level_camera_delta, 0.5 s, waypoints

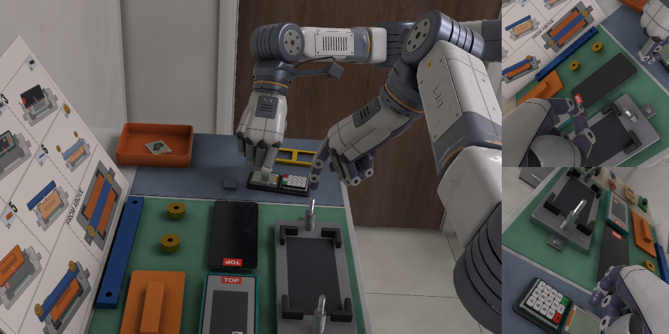R 64 625 926, 0 100 0, -18 0 -98, 32, tips 15 15 108, 16 79 109, 6 44 67, -10 42 59, -21 40 53. L 177 502 725, 19 98 0, 98 -19 -2, 0, tips 33 -78 95, 29 -110 121, 5 -40 64, -10 -38 59, -22 -38 54. Camera 1497, 3 55 83, 100 -5 0

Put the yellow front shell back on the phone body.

R550501576500499500501t500499500i499501500m500499507r500500506l500499504 L500500500i500500500m500500500r500500500l500500500
